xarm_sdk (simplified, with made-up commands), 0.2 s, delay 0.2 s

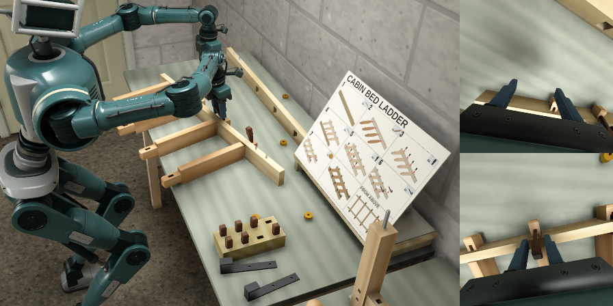R 535 -52 81, 12 3 -99, 23 -97 0, 32. L 584 212 114, -4 -1 -100, 23 -97 0, 75. Base. Camera 69 -1371 964, 28 74 -60, 93 -36 0
right.set_servo_cartesian([535.3, -52.2, 81.4, -179.8, -7.0, 13.0])
right.set_gripper_position(244)
left.set_servo_cartesian([584.1, 212.1, 114.5, -180.0, 2.4, 13.4])
left.set_gripper_position(580)
base.move(0.0, 0.0, 0.0)

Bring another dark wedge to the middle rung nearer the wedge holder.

right.set_servo_cartesian([541.1, -51.6, 91.4, -180.1, -2.9, 13.0])
left.set_servo_cartesian([584.0, 212.2, 113.9, -180.0, 2.4, 13.4])
base.move(-0.1, 0.0, 0.0)
